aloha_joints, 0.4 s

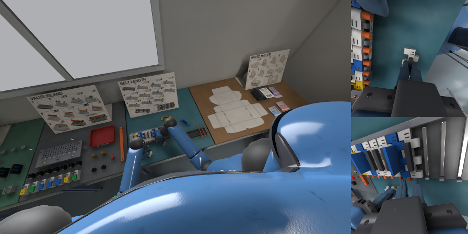R joints -22 1 98 23 -89 23, 416 17 50, 0 43 -90, 1 -90 -43, 14. L joints -20 -11 110 0 -99 -64, 349 120 25, 0 0 -100, -99 -11 0, 9. Torso joints 787. Base. Camera 96 -18 849, 51 -14 -85, -27 -96 0
[-0.344, -0.194, 1.912, -0.002, -1.722, -1.115, 0.09, -0.387, 0.018, 1.710, 0.407, -1.552, 0.407, 0.15, 0.787, 0.000, 0.000, 0.000]

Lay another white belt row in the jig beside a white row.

[-0.346, -0.195, 1.914, -0.002, -1.723, -1.113, 0.00, -0.398, -0.010, 1.745, 0.397, -1.555, 0.428, 0.00, 0.787, 0.000, 0.000, 0.000]
